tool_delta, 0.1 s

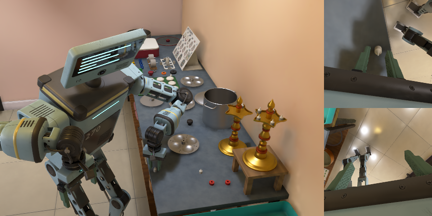R -266 787 727, 0 100 0, -55 0 -84, 110. L -36 1138 1218, 0 100 0, -95 0 31, 34. Base. Camera 1169, 0 54 84, 100 0 0

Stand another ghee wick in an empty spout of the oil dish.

R500500500 L500500508500500500500 B500500500
